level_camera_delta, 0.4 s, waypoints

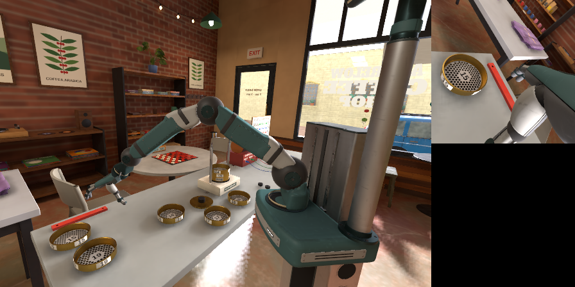R -433 434 714, -2 100 0, -99 -2 17, 96, tips 15 -36 106, 22 130 107, 4 131 108. Base. Camera 550, 1 22 97, 100 -4 0

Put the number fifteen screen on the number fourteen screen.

R407523430500488501500t500500499i500500500m500500500 B500500500
